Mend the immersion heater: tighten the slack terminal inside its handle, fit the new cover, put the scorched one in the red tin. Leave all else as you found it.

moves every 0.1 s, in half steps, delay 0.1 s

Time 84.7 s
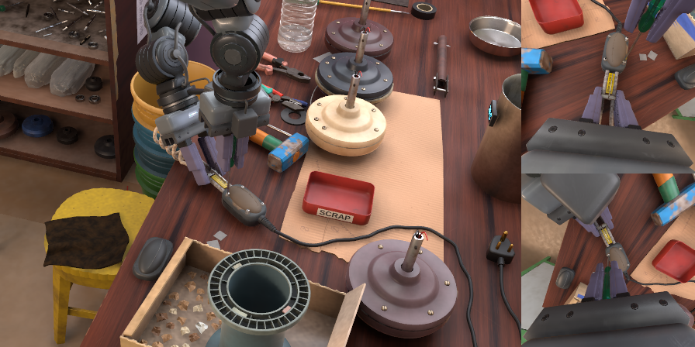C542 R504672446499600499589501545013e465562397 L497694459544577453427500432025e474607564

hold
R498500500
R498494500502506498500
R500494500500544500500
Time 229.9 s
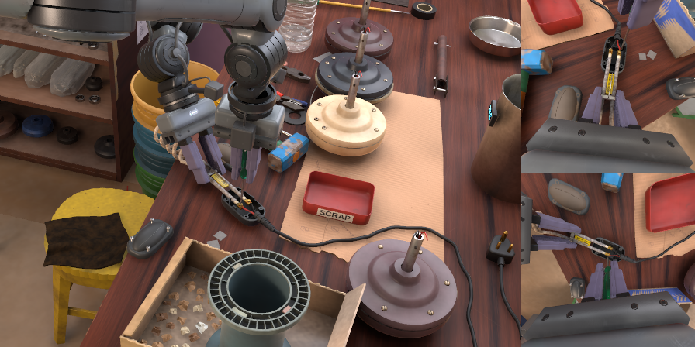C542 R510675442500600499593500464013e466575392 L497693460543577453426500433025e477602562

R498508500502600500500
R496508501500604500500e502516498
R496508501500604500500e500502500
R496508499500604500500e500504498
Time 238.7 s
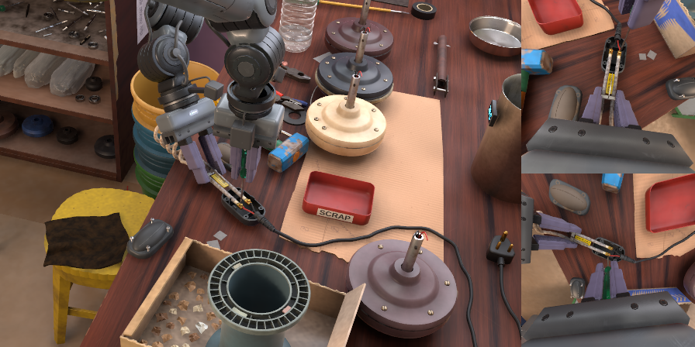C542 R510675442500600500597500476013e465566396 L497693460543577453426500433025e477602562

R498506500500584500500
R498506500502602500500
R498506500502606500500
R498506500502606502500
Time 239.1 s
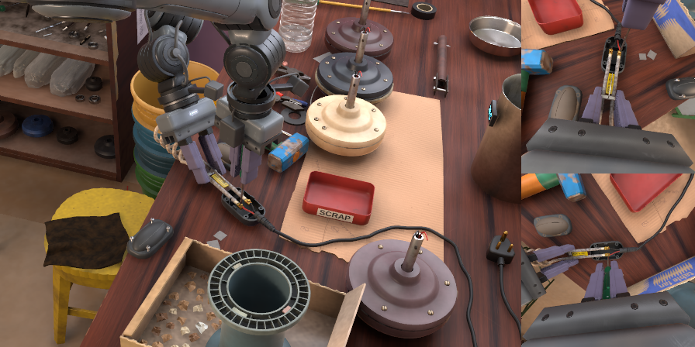C542 R510675442500600500558499419013e466572393 L497693460543577453426500433025e477602562

R498506500500606502500e503528492
R498506500500606500500
R498506500500604500500
R500506500502606500500e501520492
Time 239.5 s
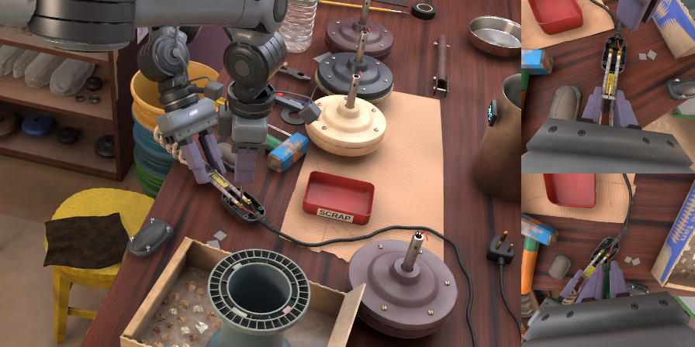C542 R509675442500600500483500401013e466578391 L497693460543577453426500433025e477602562

R500506500502606500500e501512496
R500506500500606500500e500506500
R500506500500606500500e500504500
R500506500500606500500e500504500
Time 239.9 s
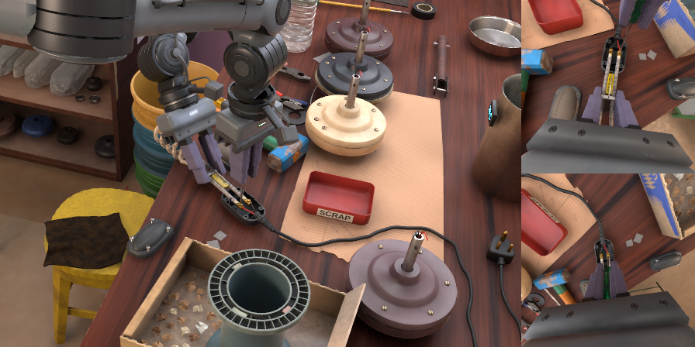C542 R510675442500600500418500443013e465579391 L497693460543577453426500433025e477602562

R500506500500606500500e498500500
R500506500500604500500e498506498
R500506500500606500500e500504500
R500506500500606500500e500498502
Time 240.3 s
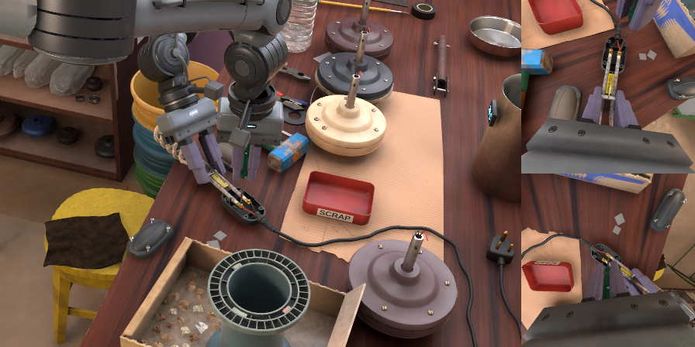C542 R510675442500600500402500519013e465579391 L497693460543577453426500433025e477602562

R500506500500598500500e498504498
R500506500500562498500
hold
hold
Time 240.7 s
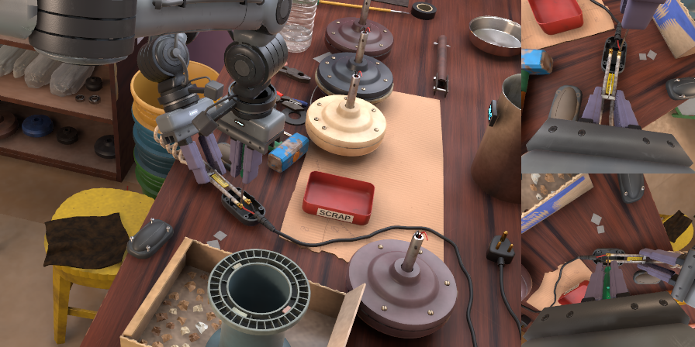C542 R510675443500600500420500561013e465579391 L497693460543577453426500433025e477602562

hold
R500500498
R500494498500496500500
R500492500500458500500
R498496500500418500500
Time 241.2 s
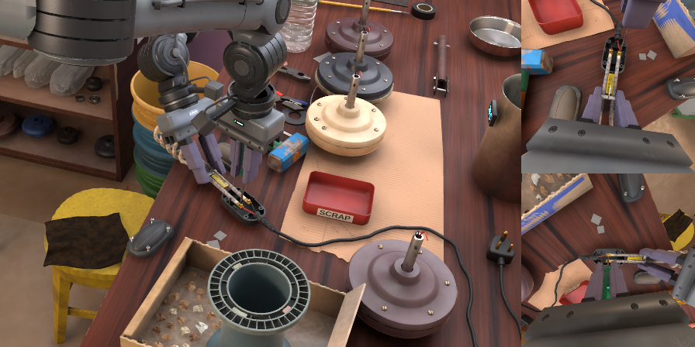C542 R510674442500600500417500556013e465578391 L497693460543577453426500433025e477602562

R498500500500402500500e501468508
R500500500500398500500
R500498500500396500500
R500500500500396500500
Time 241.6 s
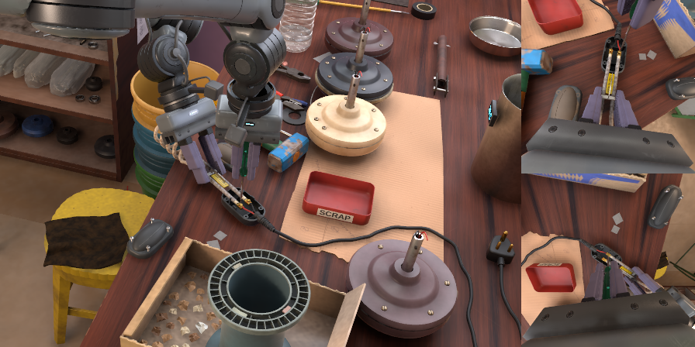C542 R510674443500600500401500483013e465571393 L497693460543577453426500433025e477602562

R500500500500398500500e498468516
R500500500500398500500
R500500500500398500500e498478512
R500500498500398500500e499492504
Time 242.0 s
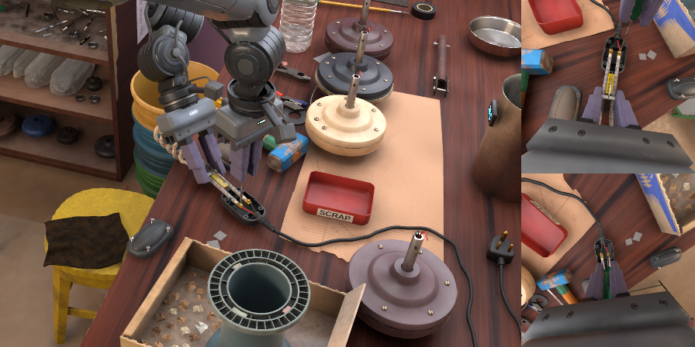C542 R509674442500600500443500418013e465565396 L497693460543577453426500433025e477602562

R500500498500396500500e500500500
R500500500500396500500e500500500
R500500500500398500500e500500500
R500500500500398500500e500500500
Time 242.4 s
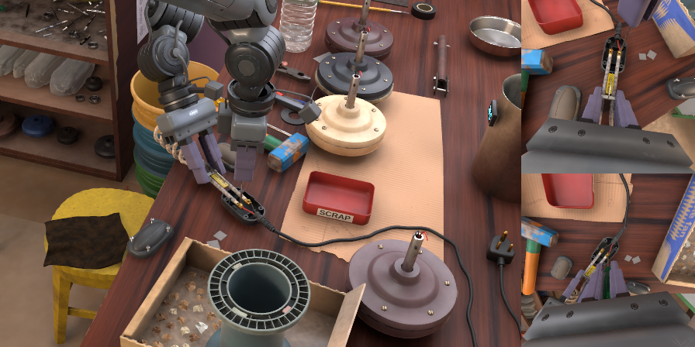C542 R509674442500600500519500402013e465565396 L497693460543577453426500433025e477602562

R500500500500398500500e501506494
R500500500500396500500e500502500
R500500500500396500500e500500500
R500500500500404500500e500502500
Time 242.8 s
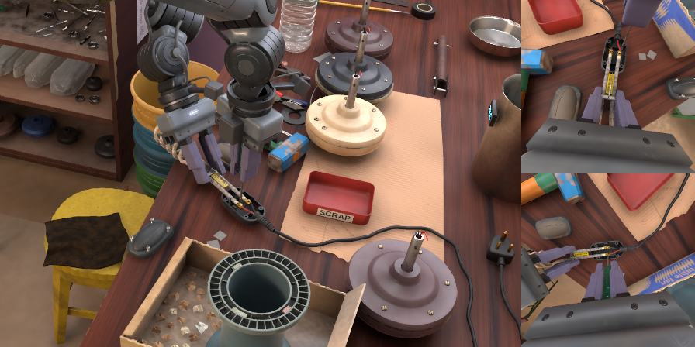C542 R509674442500600500583500444013e465565396 L497693460543577453426500433025e477602562

R500506500500442500500
R500514500500488500500e502514500
R500510500500540500500e503524492
R500506500500584500500
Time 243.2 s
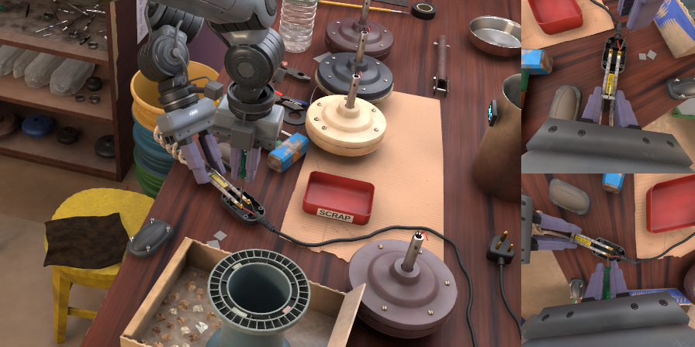C542 R510675442500600500596500471013e465568395 L497693460543577453426500433025e477602562

R498506500500602500500
R498506498502604500500
R498506498502604500500e500526484
R498508500500606502500
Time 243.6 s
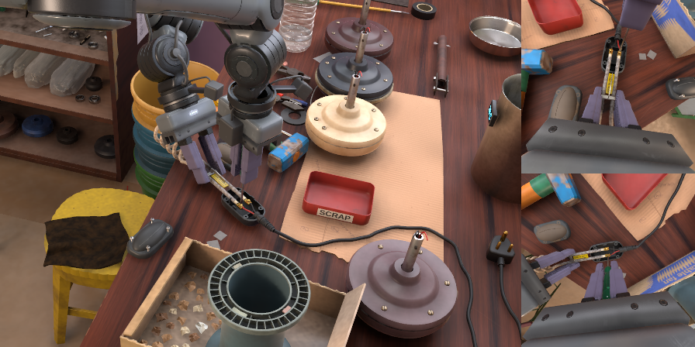C542 R510675442500600500559500419013e466573392 L497693460543577453426500433025e477602562

R498506500500606502500
R496506501500606500500
R496506501500606500500e499514496
R498506500500608502500e500508502
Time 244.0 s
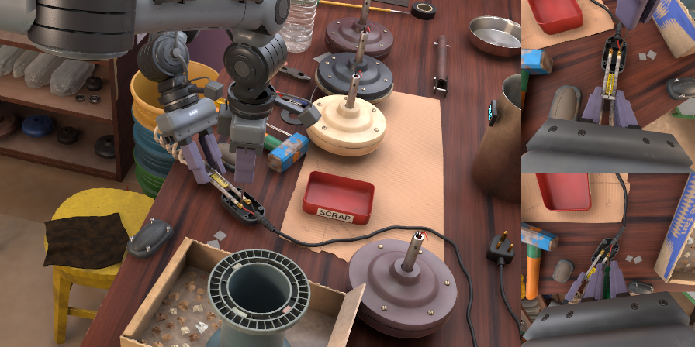C542 R510675442500600500484500401013e465579390 L497693460543577453426500433025e477602562

R498506500500608502500e500508502
R498506500500606500500e500500502
R498508500502606500500e502502498
R498508500502608500500e499502496
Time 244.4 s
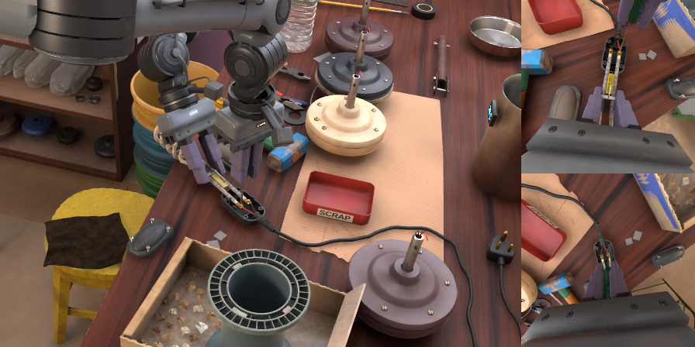C542 R510675443500600500413500451013e465579391 L497693460543577453426500433025e477602561

R498506500500608500500e500506500
R498506500500606500500e502506502
R498508500500606502500e501502504
R500506498500600502500e500506502
